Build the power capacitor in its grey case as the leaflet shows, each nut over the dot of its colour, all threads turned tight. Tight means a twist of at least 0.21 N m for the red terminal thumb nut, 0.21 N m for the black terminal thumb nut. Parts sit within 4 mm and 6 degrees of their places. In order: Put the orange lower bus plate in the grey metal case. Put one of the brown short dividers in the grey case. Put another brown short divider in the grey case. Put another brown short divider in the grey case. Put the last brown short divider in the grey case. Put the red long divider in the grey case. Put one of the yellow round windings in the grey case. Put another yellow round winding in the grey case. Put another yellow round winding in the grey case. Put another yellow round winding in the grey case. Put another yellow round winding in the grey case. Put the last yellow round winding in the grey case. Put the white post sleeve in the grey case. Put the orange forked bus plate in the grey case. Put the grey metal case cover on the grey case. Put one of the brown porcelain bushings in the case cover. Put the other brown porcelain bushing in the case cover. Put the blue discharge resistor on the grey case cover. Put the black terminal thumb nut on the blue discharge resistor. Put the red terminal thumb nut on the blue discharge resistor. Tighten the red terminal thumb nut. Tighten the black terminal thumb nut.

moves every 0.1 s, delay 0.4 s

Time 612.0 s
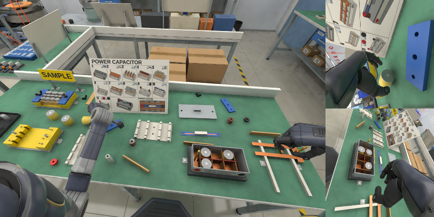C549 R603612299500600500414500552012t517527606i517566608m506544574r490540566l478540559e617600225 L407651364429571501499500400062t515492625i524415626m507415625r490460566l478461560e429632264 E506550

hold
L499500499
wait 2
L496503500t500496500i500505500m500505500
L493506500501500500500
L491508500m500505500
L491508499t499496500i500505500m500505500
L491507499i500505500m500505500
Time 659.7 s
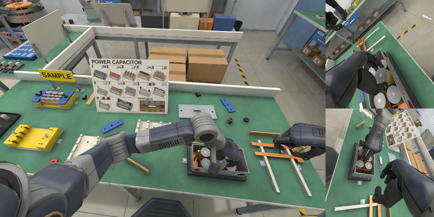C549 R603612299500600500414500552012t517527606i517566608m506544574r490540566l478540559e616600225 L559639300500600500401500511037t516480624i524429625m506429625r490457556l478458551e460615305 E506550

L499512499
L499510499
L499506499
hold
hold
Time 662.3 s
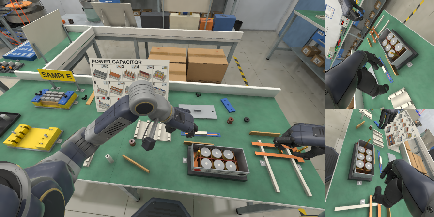C549 R603611299500600500414500552012t517527606i517566608m506544574r490540566l478540559e617600225 L513615321500596528401496512050t515486624i523421626m506421625r490460565l479460559e429613303 E506550

hold
hold
Lt500502501i500496501m500504498
Lt499510501i497487501m499520488
Lt500519500i495479500m499533468
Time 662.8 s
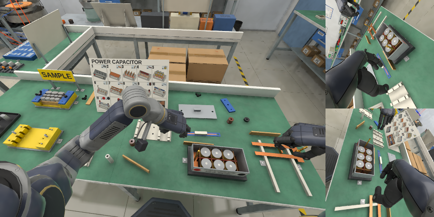C549 R603612299500600500414500552012t517527606i517566608m506544574r490540566l478540559e616600225 L511619322499596528401496512050t515486624i523421626m506421625r490460566l479461560e427615300 E506550

Lt500522498i494479497m500528458
Lt500517498i494487497m501515466
Lm501504480
Lm501501491
hold
hold
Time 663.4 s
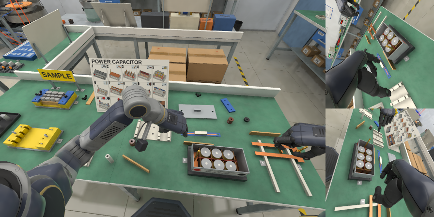C549 R603612299500600500414500552012t517527606i517566608m506544574r490540566l478540559e616600225 L511619322499596528401496512065t515506624i518398625m505455588r490460566l479461560e427615300 E506550

B499501500
B495509500
B489521500
L495499498 B482533500
B476542501
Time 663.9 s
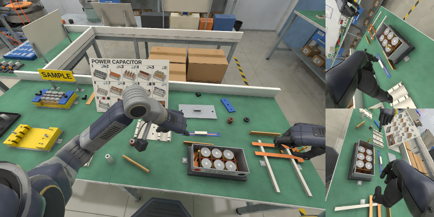C549 R603612299500600500414500552012t517527606i517566608m506544574r490540566l478540559e616600225 L511619322499596528401496512071t515512623i515395624m506457575r490460566l479461560e428615300 E506550

B473548501
B472551501
B473549500
B475544500
B480536500
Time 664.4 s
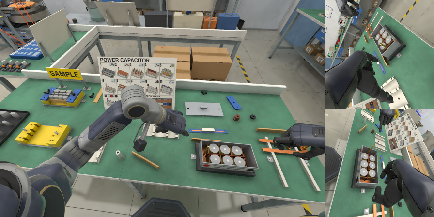C549 R602611299500600500414500551012t517527606i517566608m506544574r490540566l478540559e613600223 L510619322499596528401496512071t515512623i515395624m506457574r490460566l479461560e423616298 E506550

B486526501
B493513500
B498507500
B500514500
B500527500
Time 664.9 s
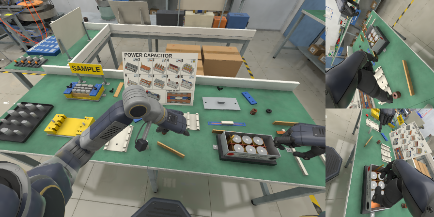C549 R604611300500600500414500552012t517527606i517566608m506544574r490540566l478540559e617600226 L512619323500596528401496512071t515512623i515395624m506457574r490460566l479461560e428615300 E506550

B500540499
B500551499
B500558499
B500560500
B500559499
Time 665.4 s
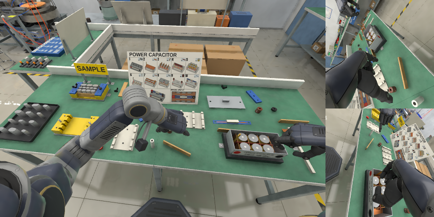C549 R602612299499600500414499552012t517527606i517566608m506544574r490540566l478540559e611600225 L510619322498596528401495512071t515512623i515395624m506457574r490460566l479461560e421615300 E506550

B500555499
B500547499
B500537500
B500525500
B501512500
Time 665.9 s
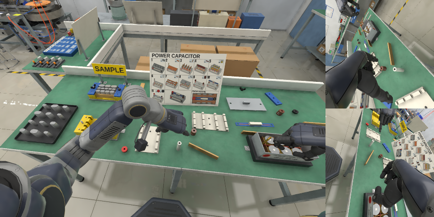C549 R603611299500600500414500552012t517527606i517566608m506544574r490540566l478540559e614600225 L511619322499596528401496512071t515512623i515395624m506457574r490460566l479461560e425615300 E506550

B504506500
B512509500
B522517500
B531526500
B538533500
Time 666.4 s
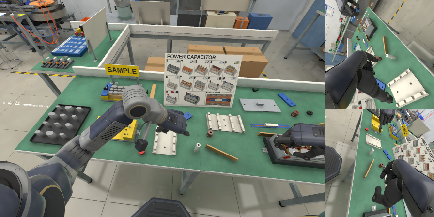C549 R604611299501600500414500552012t517527606i517566608m506544574r490540566l478540559e618600226 L512619322500596528401496512071t515512623i515395624m506457574r490460566l479461560e429615301 E506550

B544537499
B547539499
B548540499
B546539500
B543536500
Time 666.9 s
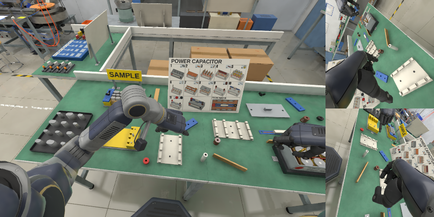C549 R602611300500600500414500552012t517527606i517566608m506544574r490540566l478540559e616600226 L510619323499596529401495512071t515512623i515395624m506457574r490460566l479461560e426615300 E506550

B538532500
B531526500
B523519500
B513511500
hold
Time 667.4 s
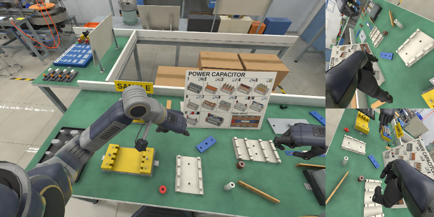C549 R603611299500600500414500551012t517527606i517566608m506544574r490540566l478540559e616600226 L511619322499596528401496512071t515512623i515395624m506457574r490460566l479461560e427615301 E506550

hold
hold
hold
hold
hold
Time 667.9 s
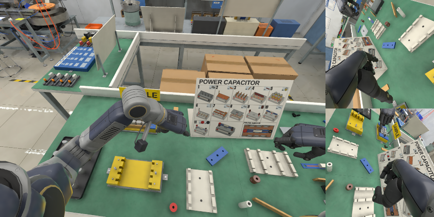C550 R603611298500600500414500551012t517527606i517566608m506544574r490540566l478540559e617600223 L511619321500596528401496512071t515512623i515395624m506457574r490460566l479461560e428615299 E506550

hold
hold
hold
hold
hold
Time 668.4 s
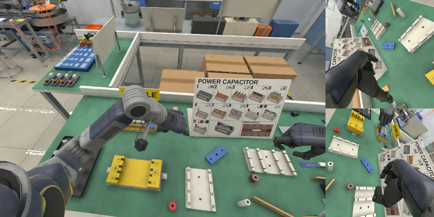C549 R603612299500600500414500552012t517527606i517566608m506544574r490540566l478540559e617600225 L511619322499596528401496512071t515512623i515395624m506457574r490460566l479461560e428615300 E506550

hold
hold
hold
hold
hold
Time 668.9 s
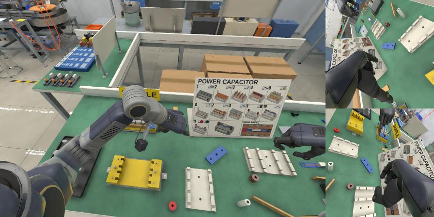C549 R603612299500600500414500552012t517527606i517566608m506544574r490540566l478540559e617600225 L511619322499596528401496512071t515512623i515395624m506457574r490460566l479461560e427615300 E506550

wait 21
L500505513t500489502i500505502
L502511528t500484501i500511502
L503513534t500484497i500511501
L503513535500499500500t500488493i500512497
L502514535t501489485i500510492
L503514535t501490486i501513483
L503513536t501489489i501511485
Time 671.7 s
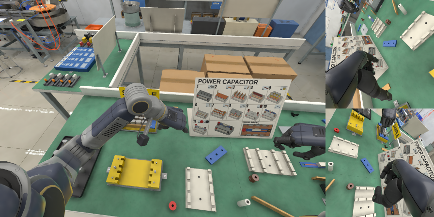C549 R603611299500600500414500552012t517527606i517566608m506544574r490540566l478540559e617600225 L512622330499596528401495512055t515500624i515403626m506457574r490460566l479461560e428615301 E506550

L503513535t500495495i501510490
L502514535501499499500t500494498i499499502
L502514535t501494498i500502501m500500498r500500498l500500498e507490511
L503515534t500499500i500503499m500500499r499500500l501500500
L503516533t500497499i501508495m500500498r500500498l500500499
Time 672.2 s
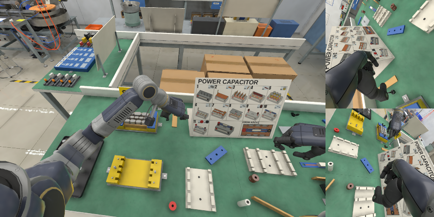C549 R603611299500600500414500552012t517527606i517566608m506544574r490540566l478540559e616600225 L514630350498596527401495512028t516482607i516423609m506457574r490460566l479461560e431611306 E506550

L504517528t500495499i502510495m500500497r500500497l501500497
L504517523501499500500t500502501i500499500m500500501r500500501l500500501
L504517517t500504501
L503516513t500505501r500500502l500500502
L503517511r500500501
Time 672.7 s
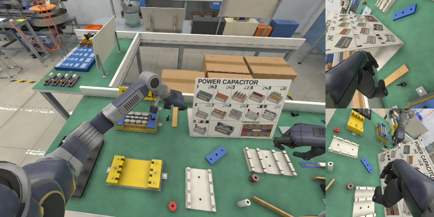C549 R603612299500600500414500552012t517527606i517566608m506544574r490540566l478540559e616600225 L516639370499596528401496511020t516477606i517429607m506456573r490460565l479461559e437606311 E506550

L504518509
L504518508
L503516507
L501509504
hold
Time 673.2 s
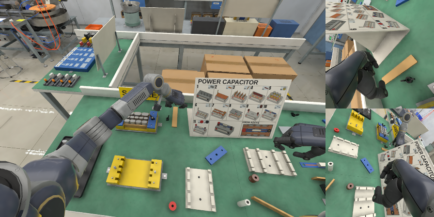C549 R603612299500600500414500552012t517527606i517566608m506544574r490540566l478540559e616600225 L519649379498596528401495510023t516479606i517427608m506457574r490460566l479461559e444605313 E506550

hold
hold
hold
hold
L500499499
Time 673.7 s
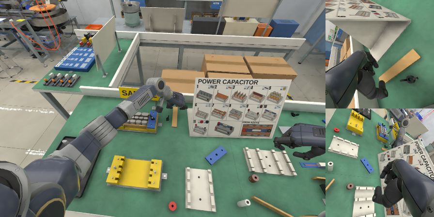C549 R603612299500600500414500552012t517527606i517566608m506544574r490540566l478540559e616600225 L520655381498596529401495510023t516480606i517427608m506457574r490460566l479461559e446605314 E506550

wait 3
L498506497500501498500
L497512496499501497500
L497514496499500497500
L497512497500500498500
L497511497500501498500
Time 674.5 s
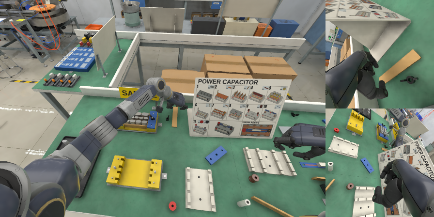C549 R603612299500600500414500552012t517527606i517566608m506544574r490540566l478540559e616600225 L521655381499596529401496510023t516480606i517427608m506457574r490460566l479461559e446606313 E506550

L498509498
L499509498
L500508498
L499504499
hold
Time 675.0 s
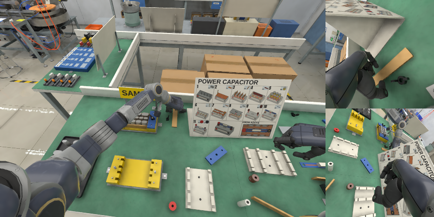C549 R603612299500600500414500552012t517527606i517566608m506544574r490540566l478540559e616600225 L520662380503596527401500511023t516480606i517427608m506457574r490460566l479461559e446609311 E506550

hold
Lt500496500i500503501
Lt501495500i501504501
hold
Li501504501
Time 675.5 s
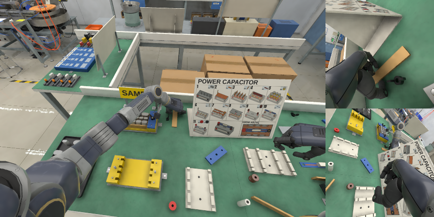C549 R603612299500600500414500552012t517527606i517566608m506544574r490540566l478540559e616600225 L520664380504596528401501511023t516479606i517427607m506457574r490460566l479461559e447610311 E506550

Lt500498500i500504501
Li500504501
Lt500498500i500504501
Lt501497500i500499501
Lt500499500i500502500
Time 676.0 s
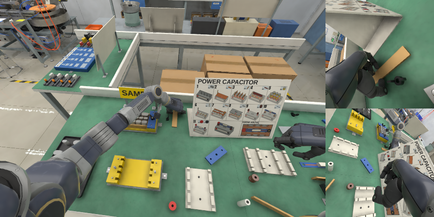C549 R603612299500600500414500552012t517527606i517566608m506544574r490540566l478540559e616600225 L520664380504596528401501511016t517475606i518431607m506457574r490460566l479461559e447610311 E506550

Lt501496499i501504499m500500497r500500497l500499498
Lt500495498i501507498l501500497
Lm500500497r500500497l501500497
Lt501493498i501508498m500500497r500500497l501499498
Lm500500497r500500497l501500498
Lm500500497l500500498
Lm500500497r500500497l500500498
hold
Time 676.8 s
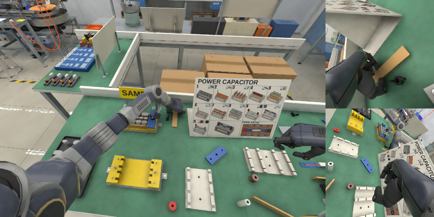C549 R603612299500600500414500552012t517527606i517566608m506544574r490540566l478540559e616600225 L520664380504596528401501511013t517473606i517434607m506456571r490460563l479461557e447609311 E506550

Lm500500497r500499497l500499498
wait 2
L498500499m500499498r500499499l500499498
L498497499
L498494499
L499491499t500495498i501505498m500499499r499499499
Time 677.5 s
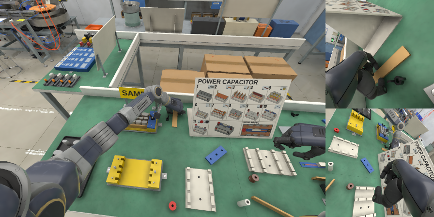C549 R603612299500600500414500552012t517527606i517566608m506544574r490540566l478540559e616600225 L520664380504596528401501511013t517473606i517434607m506456565r490459558l479459553e447609311 E506550

L499488499t500497499i501503499e496495504
L499487499m500500501r499499500l500500501
L499487499
L499487499t500497498m500501502r500500501
L499491499t500496498i500504498l501500501
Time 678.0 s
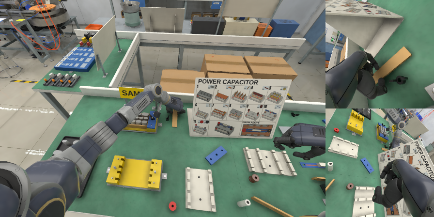C549 R603612299500600500414500552012t517527606i517566608m506544574r490540566l478540559e616600225 L520661380504596528401500511014t517473607i518434608m506455563r490458556l478459551e445609311 E506550

hold
hold
L499499493
L498497486
L497497480
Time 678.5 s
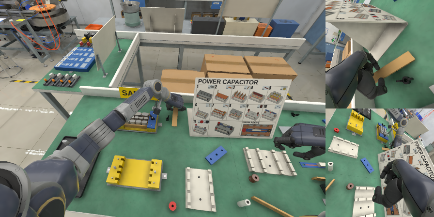C549 R603611299500600500414500552012t517527606i517566608m506544574r490540566l478540559e616600225 L520656380504596528401500511013t517473607i517434608m506456565r490458557l478459552e444607312 E506550

L497498476
L497499473
L496499470
L496500469
L497500469i501505498e489512484
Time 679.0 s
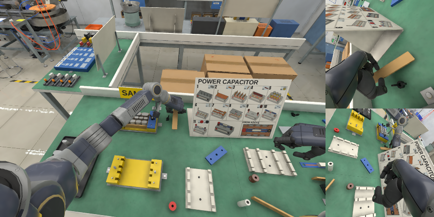C549 R603611299500600500414500552012t517527606i517566608m506544574r490540566l478540559e616600225 L519655373504596528401500511013t517473607i517434608m506456565r490458557l479459552e441610309 E506550

L497499470
L496500470
L497500469t500496498i501506498
L497501470i501505498
L497504476i501506498
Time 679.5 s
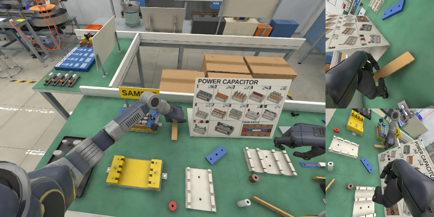C549 R603611299500600500414500552012t517527606i517566608m506544574r490540566l478540559e617600225 L518655356504596528401501511013t517473607i518434608m506456565r490458557l479459552e434620297 E506550

L498507483i501505498m500500499
L498510488
L498512490m500499500
L498511493m500500501
L499510495
